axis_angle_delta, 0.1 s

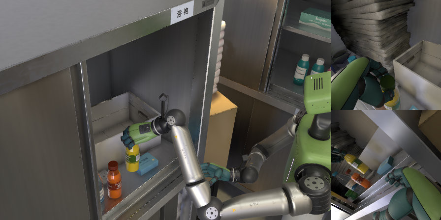R 456 107 1065, 58 81 -3, 81 -58 0, 77, tips 15 1 124, 21 93 125, 4 93 125, -13 93 122, -28 95 107. L 717 182 1265, 38 -33 -86, -82 -55 -15, 28, tips 15 -26 124, 22 -70 126, 4 -68 125, -13 -63 121, -27 -65 110. Camera 312 1168 2151, 22 -79 -58, -95 -30 3

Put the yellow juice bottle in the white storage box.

right position: 0.0 0.0 0.0; thumb: 0.1 0.0 0.0; index: 0.0 0.0 0.0; middle: 0.0 0.0 0.0; ring: 0.0 0.0 0.0; little: -0.1 0.0 0.0
left position: 0.4 -1.0 4.7; rotation: -0.07 -0.73 -0.68 3.7; gripper: 1.2; thumb: 0.5 -3.5 -1.5; index: -0.1 2.2 -0.7; middle: 0.0 1.1 -0.4; ring: 0.0 0.0 0.0; little: 0.0 0.0 0.0
